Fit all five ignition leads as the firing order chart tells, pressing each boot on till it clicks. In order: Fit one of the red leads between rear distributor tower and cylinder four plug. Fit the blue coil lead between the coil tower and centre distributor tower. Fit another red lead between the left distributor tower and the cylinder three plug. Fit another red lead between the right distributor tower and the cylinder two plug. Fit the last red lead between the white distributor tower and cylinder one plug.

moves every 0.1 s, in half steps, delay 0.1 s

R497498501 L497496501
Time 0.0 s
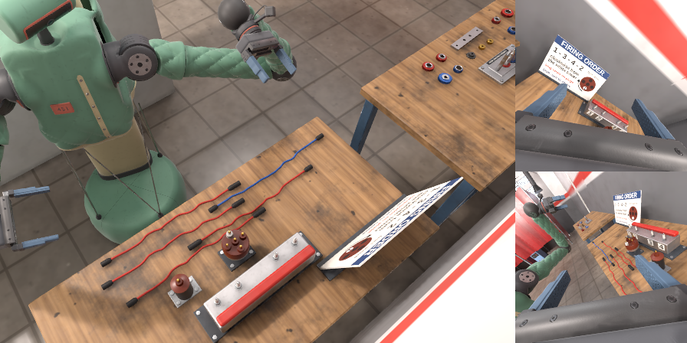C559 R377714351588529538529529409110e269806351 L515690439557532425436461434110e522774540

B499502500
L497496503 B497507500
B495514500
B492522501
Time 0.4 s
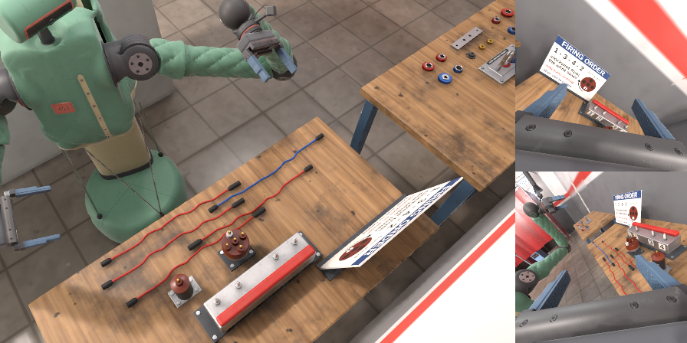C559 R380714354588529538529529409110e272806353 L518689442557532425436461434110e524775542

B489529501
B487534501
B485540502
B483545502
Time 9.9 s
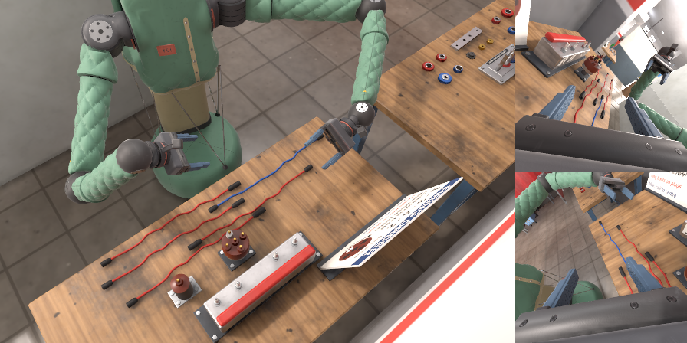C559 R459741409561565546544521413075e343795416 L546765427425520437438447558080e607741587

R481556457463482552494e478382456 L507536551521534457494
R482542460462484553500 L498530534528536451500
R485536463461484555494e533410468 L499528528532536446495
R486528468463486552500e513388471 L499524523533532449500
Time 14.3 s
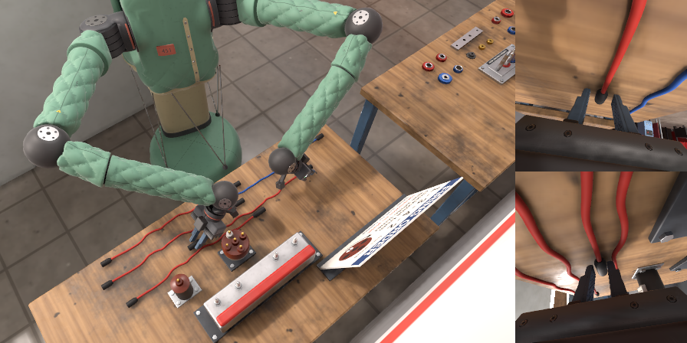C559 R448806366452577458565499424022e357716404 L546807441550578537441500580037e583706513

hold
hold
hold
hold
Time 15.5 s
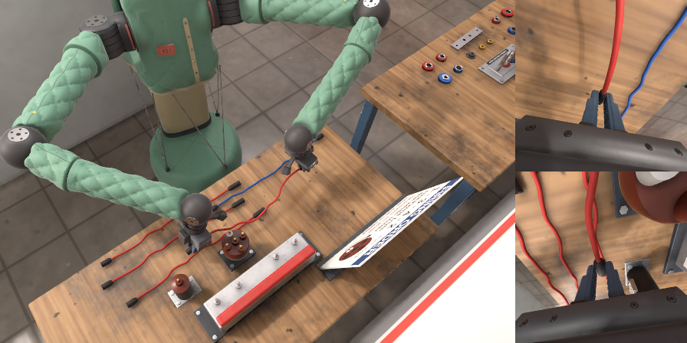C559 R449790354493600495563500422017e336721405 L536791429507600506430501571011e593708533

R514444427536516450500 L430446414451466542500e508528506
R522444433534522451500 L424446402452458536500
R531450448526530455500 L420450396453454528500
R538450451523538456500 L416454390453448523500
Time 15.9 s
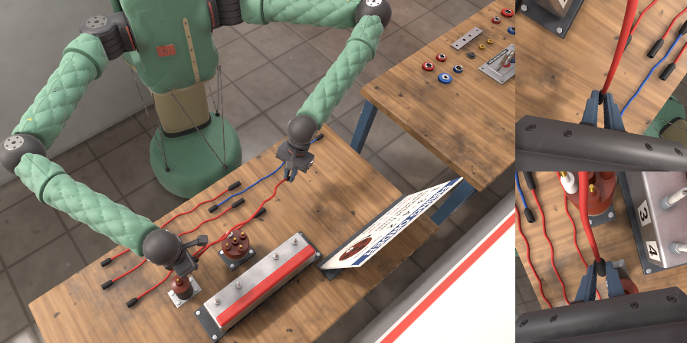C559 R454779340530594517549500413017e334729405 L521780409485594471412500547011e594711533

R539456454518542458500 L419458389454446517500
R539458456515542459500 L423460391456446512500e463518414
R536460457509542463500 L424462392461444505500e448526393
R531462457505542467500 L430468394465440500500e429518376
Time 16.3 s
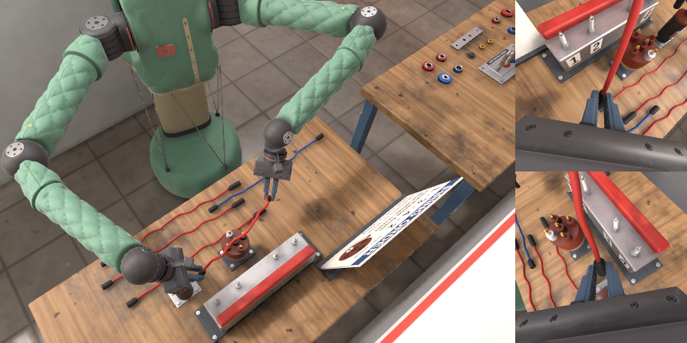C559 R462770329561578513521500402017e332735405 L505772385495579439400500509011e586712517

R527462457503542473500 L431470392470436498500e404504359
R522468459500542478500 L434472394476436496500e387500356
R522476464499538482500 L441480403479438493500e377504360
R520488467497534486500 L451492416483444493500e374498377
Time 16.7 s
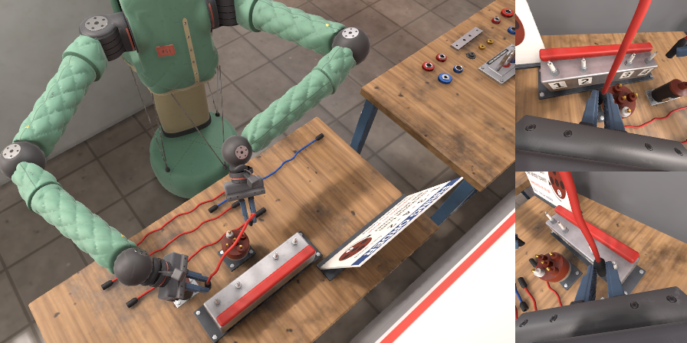C559 R467764318575566492488501401017e329736406 L490767361530566431409500460011e565711490

R518504477498524490500 L469508441490462493500e399498411
R517514490498514495500 L483516462493476495500e430512440
R514516497499508497500 L496518483496488498500e461522464
R510512502 L501516494
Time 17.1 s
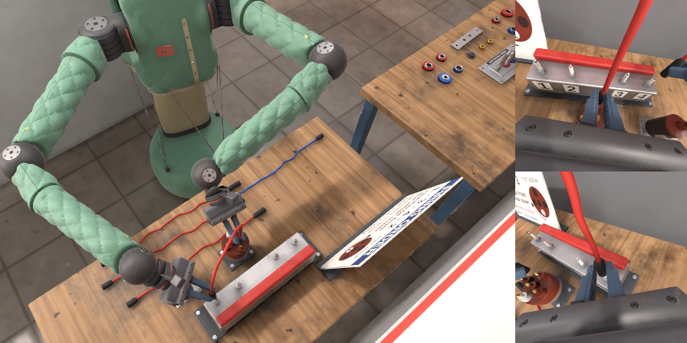C559 R470768315576562483478501403017e330737406 L487770353542562434416500446011e551710478

R503506503 L504508500
hold
hold
hold
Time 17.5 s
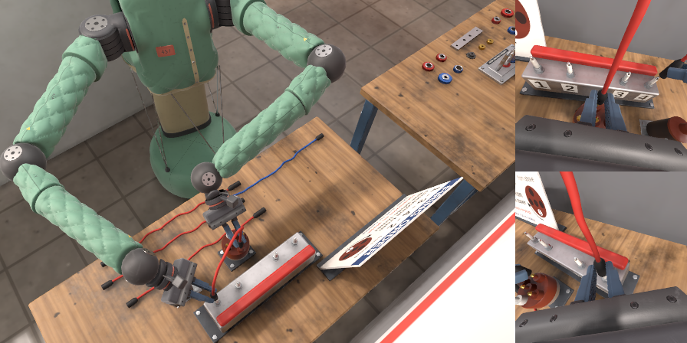C559 R470768315576562483478501403017e329738406 L487771353542562434416500446015e551711478

hold
hold
R503496503
R505496504 L503496503
R506496507
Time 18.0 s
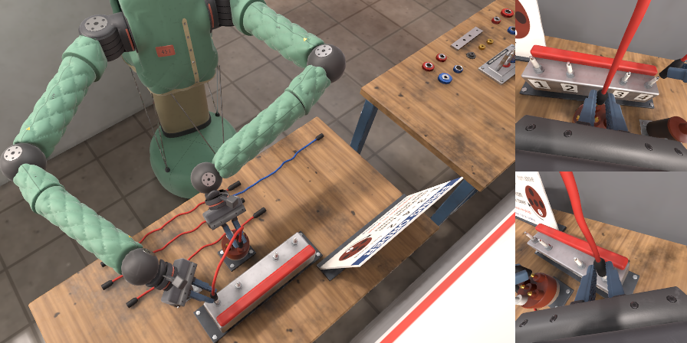C559 R470769315576563483478501403017e330738406 L487771353542563434416500446017e551711478

L503498503
R501494503
hold
hold
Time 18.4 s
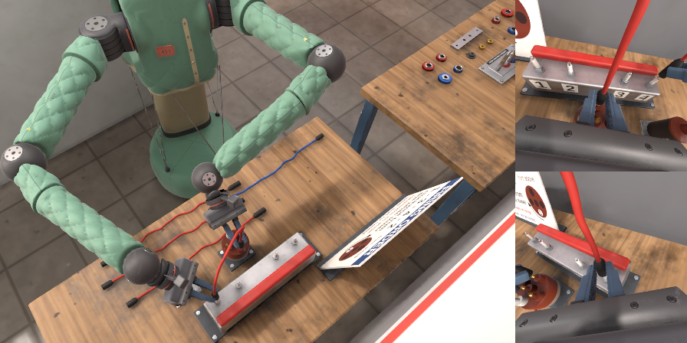C559 R470768315576563483478501403017e330738406 L487772353542562434416500446017e551711478

R500494504497500501500 L498492506
R500494504496500500500
R500496504 L499496506
R501502503 L500502504
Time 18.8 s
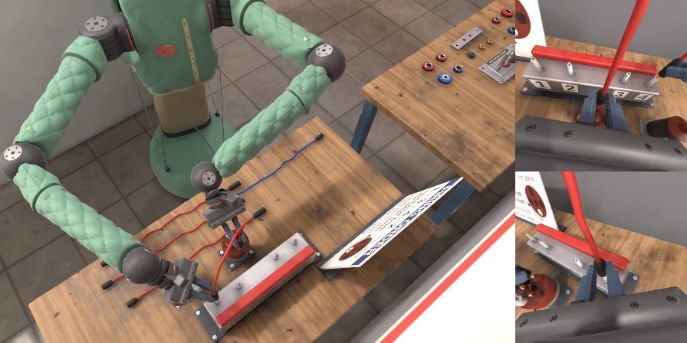C559 R470768316576562482478499402017e329737406 L487771353542562434416500446017e551710478

R501508503 L501508503
R501514503e522514494 L501514503
R501520503 L501514503
R501524503 L501512503
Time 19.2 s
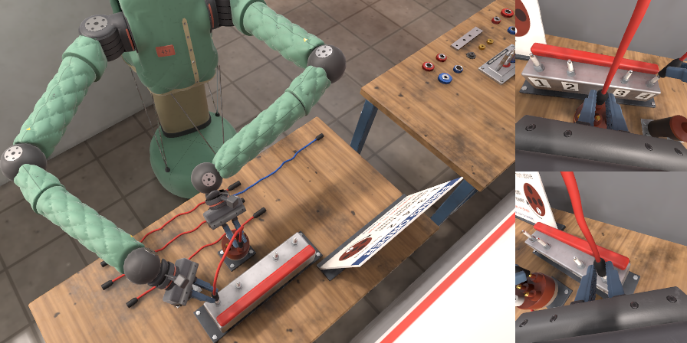C559 R470771315576562482478499402017e329738406 L487774353542563434416500446017e551712478

R500530504 L501512503
R500530504 L501516503
R500530504 L501520503
R501528503 L500522504
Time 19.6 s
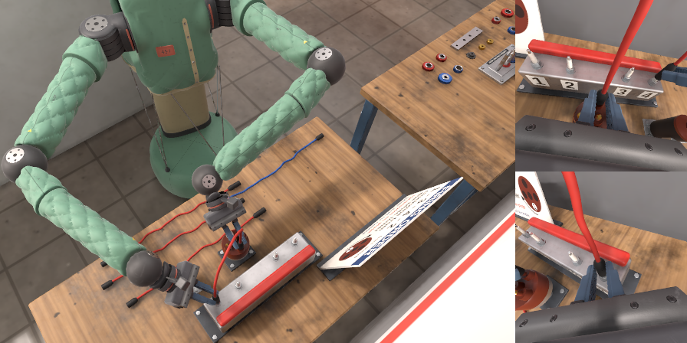C559 R470776315577561481477498403017e329742406 L487776353543561434416500446017e551714477

R501532503 L500526504
R501524503 L501528503
R501522503 L500522504
Le489512489
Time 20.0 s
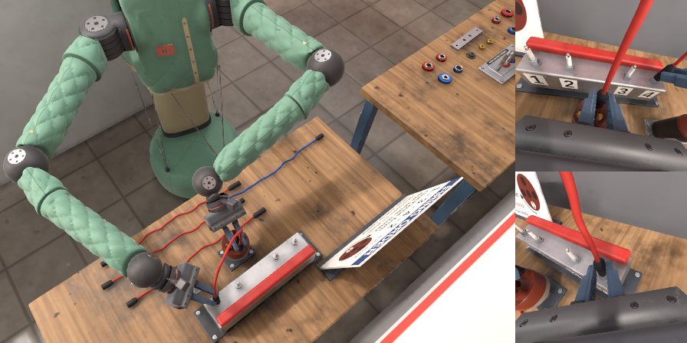C559 R470778315577560481478498403017e330743406 L487778353543561433416500446017e551715477

hold
hold
R501510503 L500510504
R501500503 L500500504
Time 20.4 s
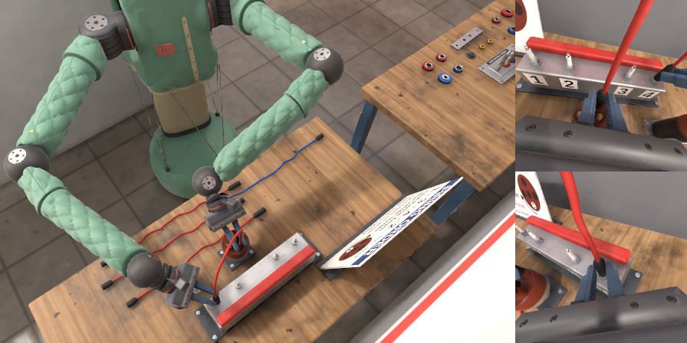C559 R470778315577561481478499403017e330743406 L487778353543561433416500446017e551714477

R501494503 L500494504
R501490503 L500492504
L500490504
L500490504500500500500
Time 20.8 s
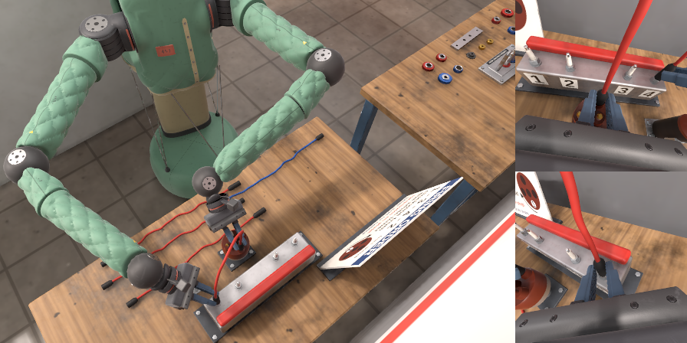C559 R471778315576562483478499402017e330742406 L487778353542563434416500446017e551714477

hold
hold
R499494506500500500500 L500494504
hold
hold
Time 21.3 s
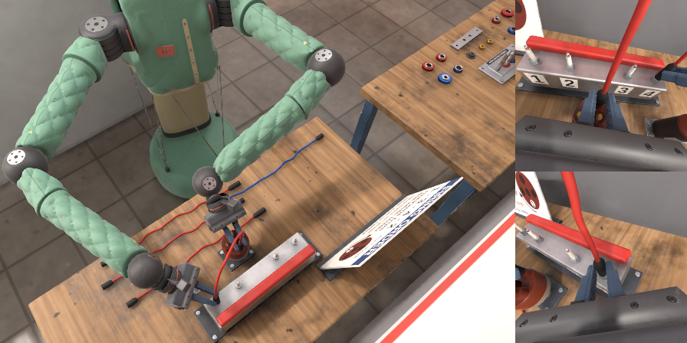C559 R471778315576562482478499402017e329742406 L487778353542563435416500446017e551714477

hold
R500494504500500500510 L500494504500500500510
R502492505500500500509 L500494504500500500509
R503492503 L500492504498500499500
hold
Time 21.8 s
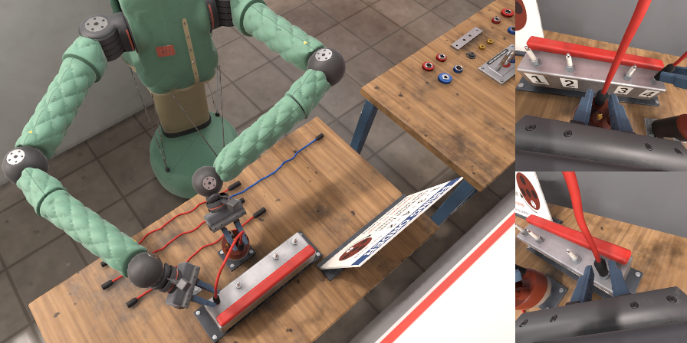C559 R471777316576562482478499402026e329741406 L487776354542562434416500446026e551713477

hold
L502502501
R501496503498500499500
hold
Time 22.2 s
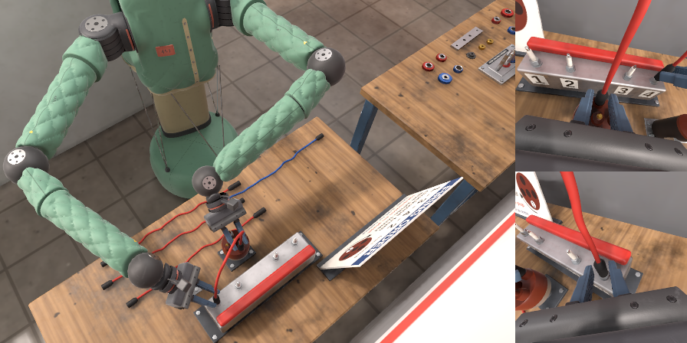C559 R471778315577562482478499402026e330742406 L487777353543562434416500446026e551714477

R496492505 L499492506
R489486506 L495486513
R480480511501498503500 L493480525502502501500
R470474524501496507500 L496474546504508502500
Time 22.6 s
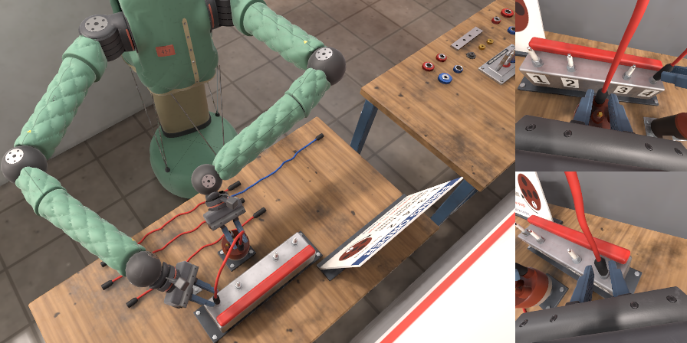C559 R468776316576562483478499402026e327741406 L486775356542563435416500446026e552712478

R467474542502492516500 L504474567507518505500
R471480562504486526500 L522480590512530507500e575494569
R477488579505480535500 L543490608518542508503e599496599
R483498591503476543500 L557498616523550508500e607502617
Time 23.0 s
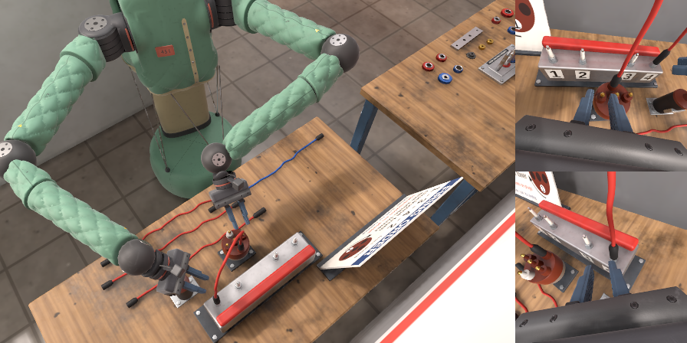C559 R462773331563577493490498400026e323733408 L492771376522571433405501469026e569709495

R489504593502474546503 L563506618525552507500e598508622
R489510591502474546500 L567512622532552507500e586510624
R491514587499474548500 L569516623540548504500e569508612
R493518588497474549500 L572522626548546499500e553508594
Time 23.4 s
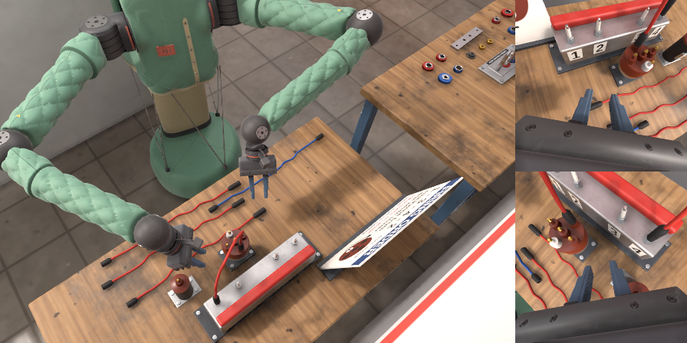C559 R460775347538592501507498400029e327723407 L505774399500584446400501501029e588709522

R498518586495474548500 L576528628556542496500e537506572
R498522582493474547500 L580532628562540492503e524504551
R501524579490474548500 L583534627563538485500e513500531
R501526579489474547503 L585534628563538479500
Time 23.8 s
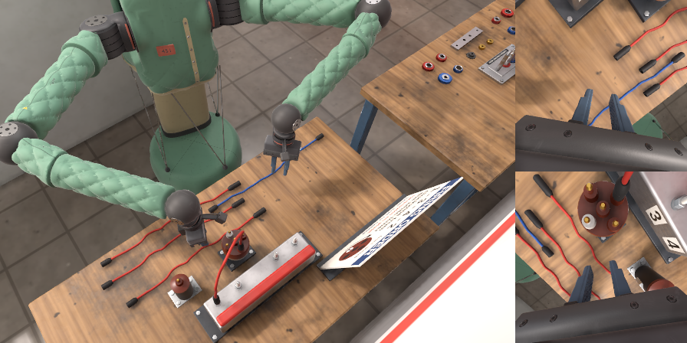C559 R460780367500600499529499404029e337713406 L524782428498600491406501534032e595708536

R501528579485474546500 L586532626560538478500
R500530581483474545500e585470499 L586532626555538473500e506500516
R500536582480474546500e593472501 L588532625552538470503e504498515
R499536580477474544500e597478502 L586532619546538469500e504500515
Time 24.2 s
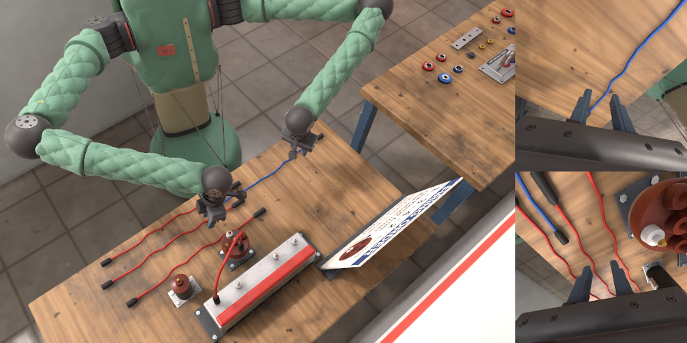C559 R460788384469593483547499412032e353705406 L543789454520594526419501559035e597708544

R500538576476476542500e598484505 L582530613542538468500e507502518
R501532570478478536500e595488506 L576528602536534467500e506504518
R500524556481482529500 L559520580527528472500e503504512
R500516537488488519500 L540512554519518480500
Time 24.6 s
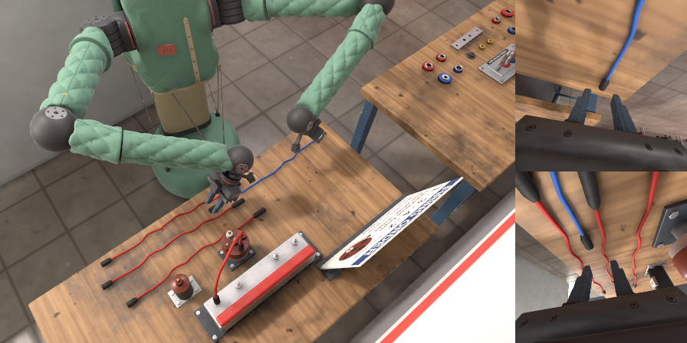C559 R461795397451579463560500420032e370701408 L558795473546580538435500576035e599708551

R498510521493494510500 L523506532512512488500
R496502509 L508500512
R498498504499500502500
L497496501501500498500
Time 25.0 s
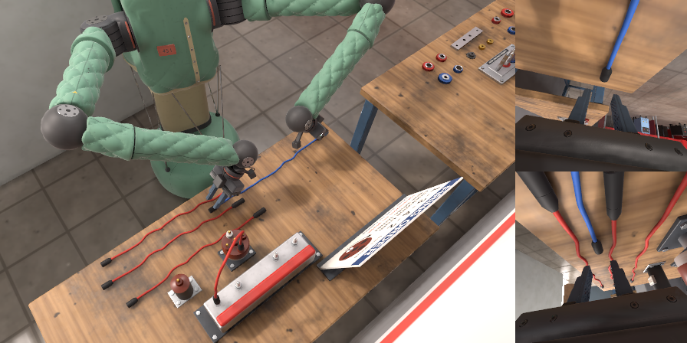C559 R461796399449577461561500421032e374700408 L560796476550577539438500578035e600708552

L499496502
hold
hold
R494498499 L496496500
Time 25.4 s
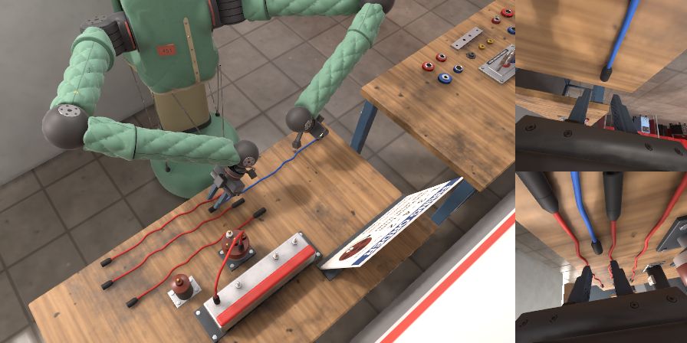C559 R461796399449576461561500421032e375700408 L561796476550577539438500578035e600708552

R490498498 L494496499
R492498499 L494496499
hold
hold
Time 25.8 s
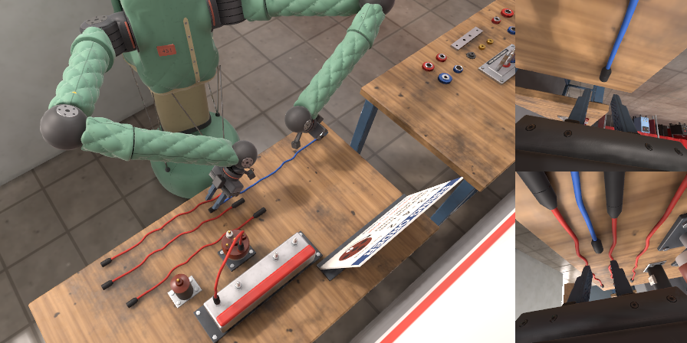C559 R460796398449577461561500421032e374700408 L560796476550577539438500579035e600708551

R499514502 L497512501
R497528501 L496528500
R497538501 L496538500
R497536501 L497536501
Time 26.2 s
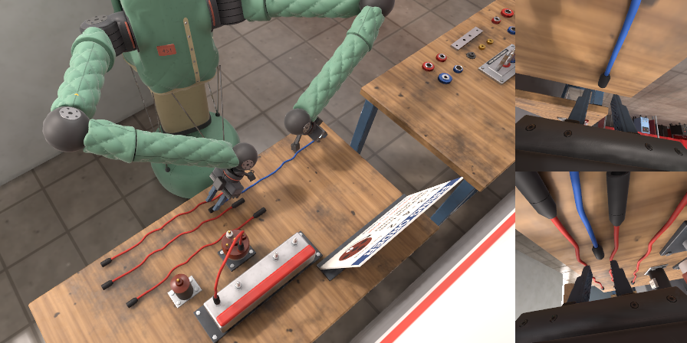C559 R461803398449576461561500421032e375704408 L560802476550577540438500578035e600710549

R497530501 L497530501
R497520501 L497520501
R497512503 L497508501
L497502501
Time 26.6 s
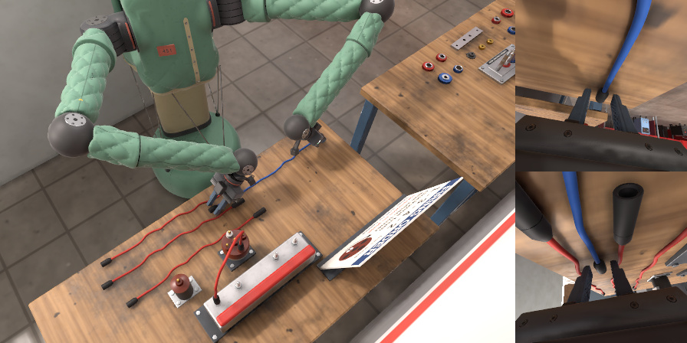C559 R460807398449576461561500421032e376707407 L560807476550577539438500578035e600713548

hold
hold
R499498502501500498468 L497498501500502500465
hold
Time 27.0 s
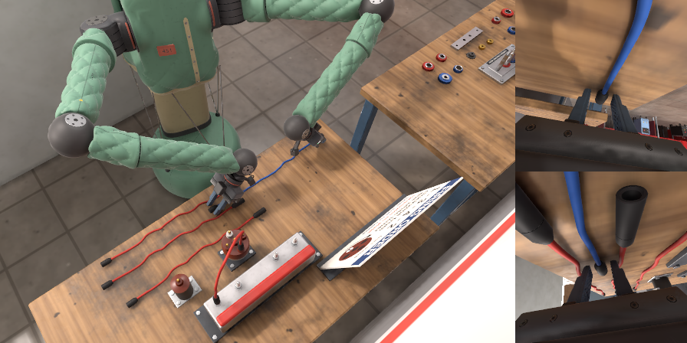C559 R461807398450577461561500421018e376707407 L560807476550577539439500579027e600713548

R497498501 L497498501500500500500
L499496502
hold
hold
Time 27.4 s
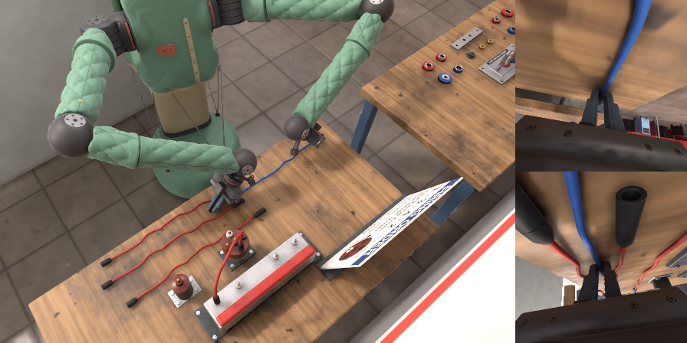C559 R460807398450577461561500421011e376707407 L560807476550577539438500579011e600713548

hold
R497490501502500494500 L496490500496500505500
R498480499507500488500 L494480498490500513500e507496525
R494466493519502476500 L488466488481498524500
R490456483528504464500 L477454473471496533500
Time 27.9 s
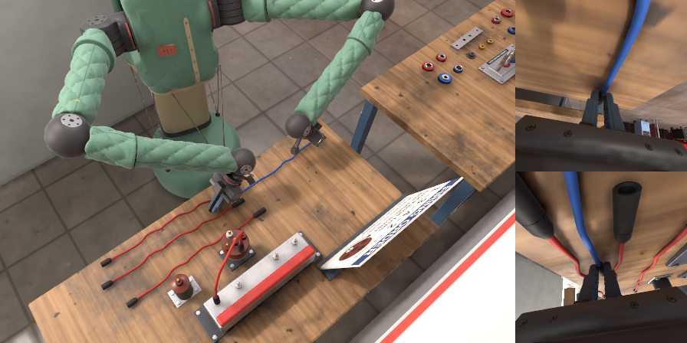C559 R460803398457584467561500421011e368707406 L559804474542584533438500579011e601712555

R480448465535510454500 L458448450463492541500
R473444447538512447500e361534499 L443444424458488547500e508510532
R468444432537516444500 L431444403455484550500e502508510
R467446425535518443500 L423446391453480549500e501512494
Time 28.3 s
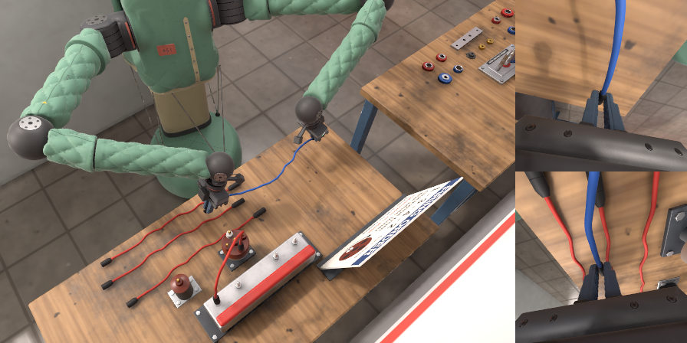C559 R455792387490599493554500416011e337712407 L548793459509599508432501573011e603714563

R469450426532524446500 L422450386453476543500
R473450430526532448500 L421452384453468539500
R485456439520540454500 L419456385456460531500e490506446
R493462445514548458500 L418462387461454525500e485496428
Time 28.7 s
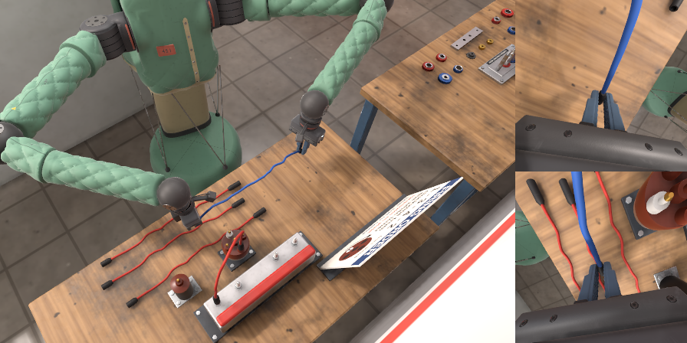C559 R451783374524597510537500407011e316722411 L534784438485597479419500558011e603716559

R496466448508554460500 L418462387462450517500e479492413
R496468448503556462500 L420466387463448515500e472488403
R497468446500556463500 L422466388463448510500e461488388
R495466446497556466500 L424466387465446507500
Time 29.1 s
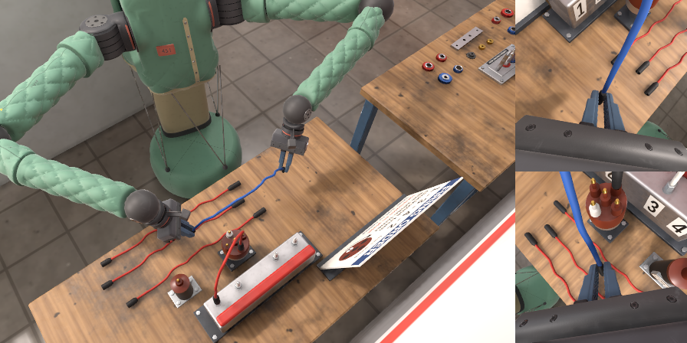C559 R450777362552585499498500400011e304726415 L517777414487585449403500526011e597712541

R492468442493556471500 L426468388469446502500
R490470441492554477500 L429470391474446500500e425496350
R489472439493554482500 L428474393479446498500e408492343
R485474437493554486500 L430474394484448496500e393490343
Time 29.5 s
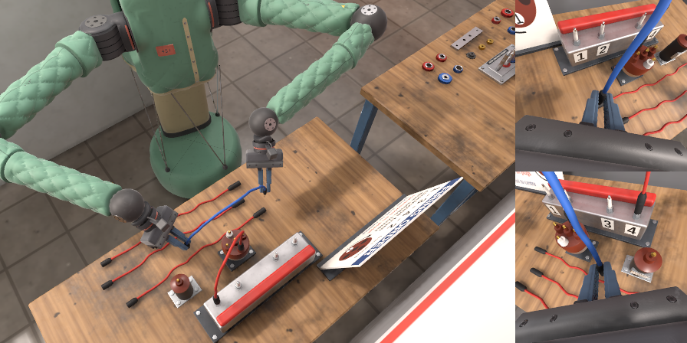C559 R447770347562572468454500411011e298725418 L499770388512572432402500482011e583710512

R481474438491554490500 L431476397487448495500e382492349
R482476440492552492500 L437478403489450495500e374496362
R485486448493546495500 L445488416490456493500e381506382
R490498457494538498500 L456500431492464494500e394514402
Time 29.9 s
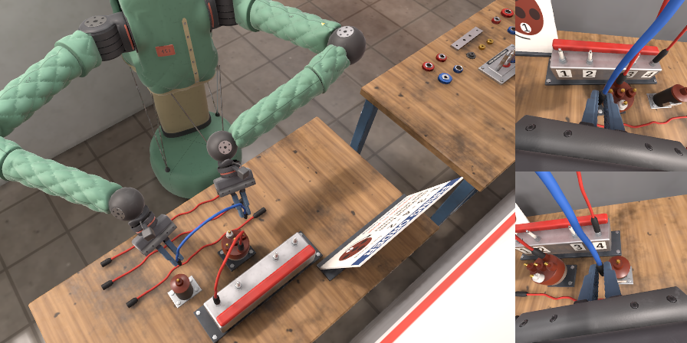C559 R444766335552566446428501431011e300722417 L487766369536567435412500452011e559707485

R495512470496526498500 L475514452495476496500
R503518484496514498500 L489518474496486498500
R503518493 L498518488
R503510499e517508492 L501512498
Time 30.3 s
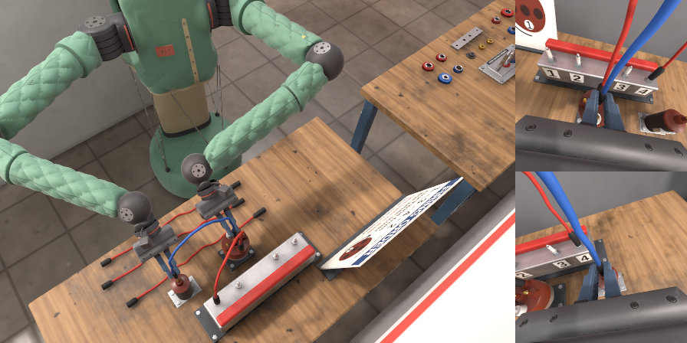C559 R443770329543564437417500444011e303724415 L482769359547564439421500439011e549710477

hold
R501498503 L499500502
hold
hold
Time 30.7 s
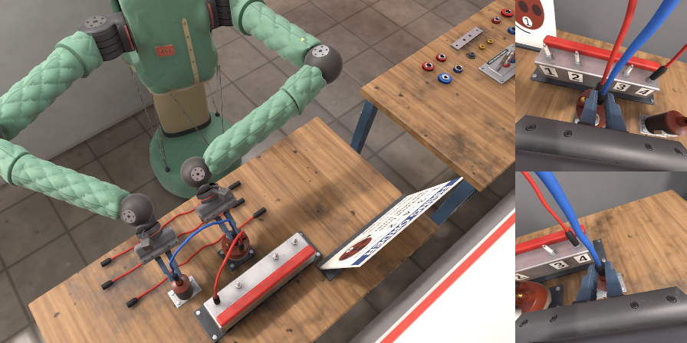C559 R443771328543564436417500444015e304724415 L482771359547564439421500439015e548710476

hold
hold
L502496505
R505494504 L504496506
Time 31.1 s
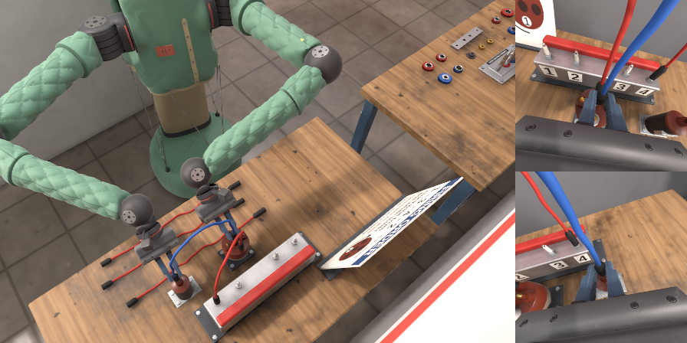C559 R443771328543564436417500444017e304724415 L482771359547564439421500439017e548710476

hold
L503498503
hold
hold
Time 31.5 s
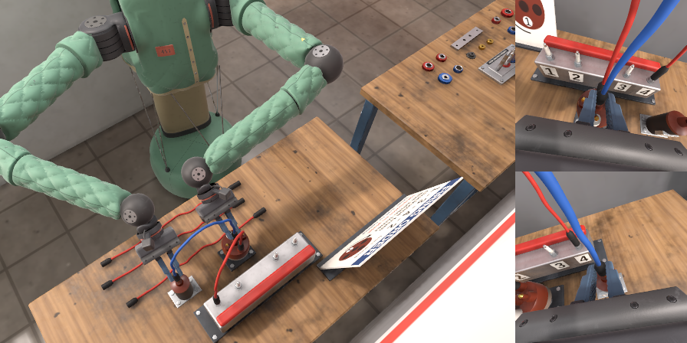C559 R443771328543564436417500444017e304724415 L483771359547564439421500439017e549710477

R501500503 L499498502
R501504503 L499502502
R501508503 L499508502
R501512503 L501512503
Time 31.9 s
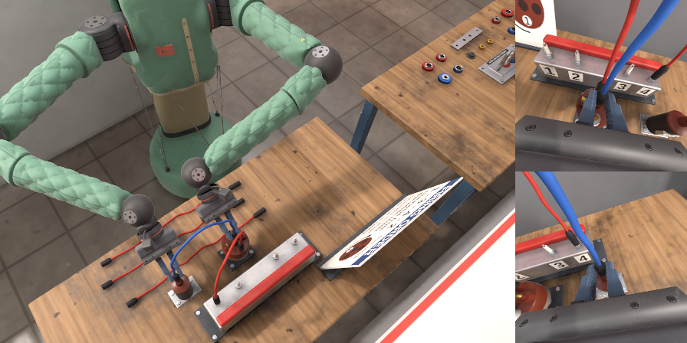C559 R443772328543564436417500444017e304725415 L482772359547564439421500439017e549711476

R500514504 L501514503
R502514505 L501512503
R501512503 L501512503
R501518503 L501518503
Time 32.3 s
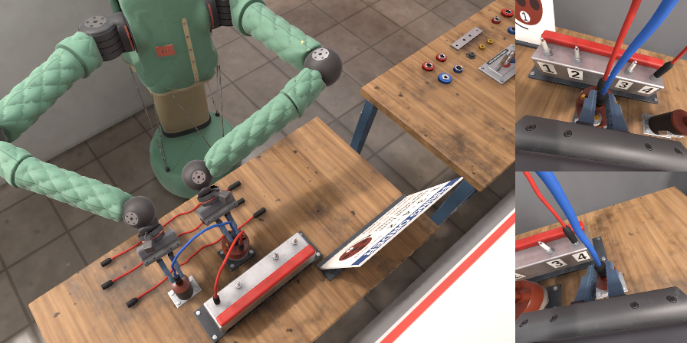C559 R443775328543563436417500444017e304727415 L483775359547563439421500439017e549713476

R501522503 L501522503
R501524503 L501524503
R501528503e517510492 L501528503
R503528503e516504494 L501528503
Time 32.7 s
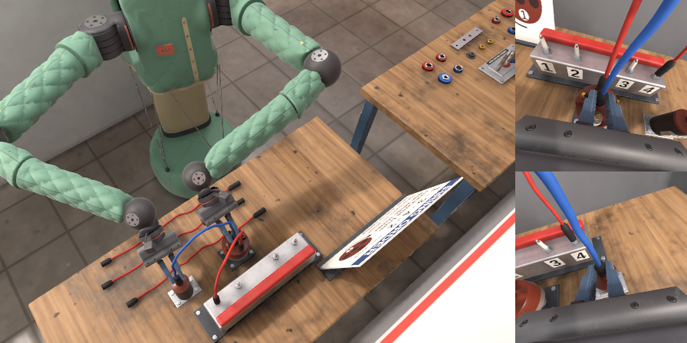C559 R443777328544562435417500444017e304728415 L483777359548562438421499439017e548714475

Re517506492 L501526503e492518492
hold
R500526504507500505500
hold
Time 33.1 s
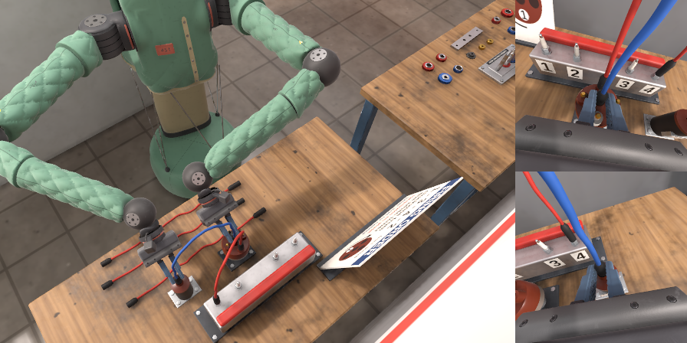C559 R443777328544562435417500444017e305728414 L483777359548561437421499439017e548714475

hold
R502514505 L501512503
R502502505 L501502503
R502496505 L501496503
R502492505 L501492503
hold
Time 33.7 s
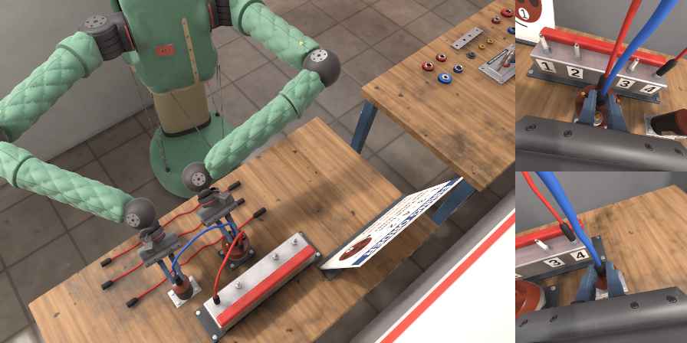C559 R443777328543564436417500444017e305727415 L483777359548563439421500438017e548714475

hold
R502490505
R500488504
hold
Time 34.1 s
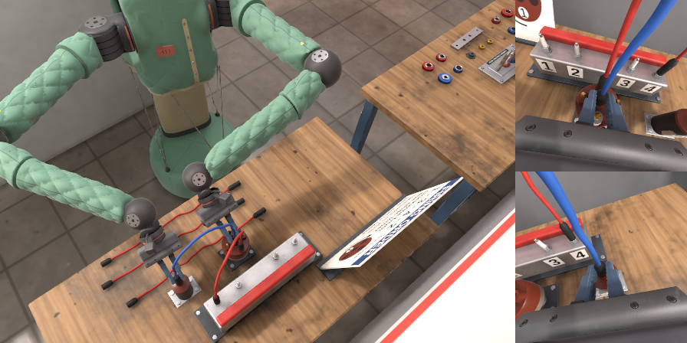C559 R443777328542565437417500444017e305726415 L483777359547564439421500439017e548713476

hold
hold
R500494504500500500500
hold
hold
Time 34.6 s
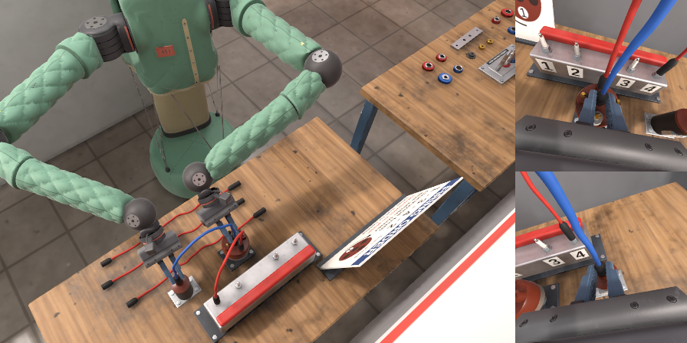C559 R443777328542565437417500444017e305726415 L483777359547564439421500439017e549713476

hold
R500496504
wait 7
R501496503500500500510 L501492503498500499510
R500492504498500499509 L501492503498500499509
R500490504
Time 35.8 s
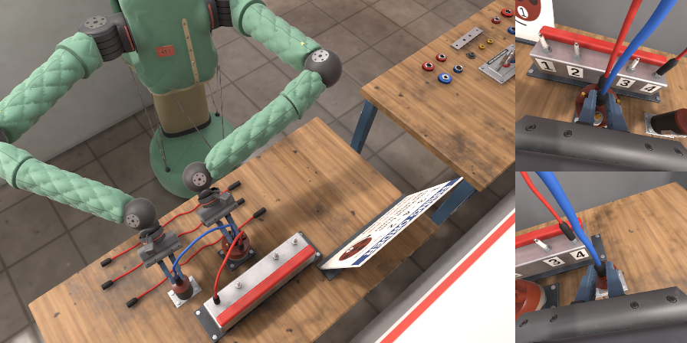C559 R443777328542565437417500444027e305726415 L483777359547564439421500439023e549713476

hold
hold
L499502502
hold
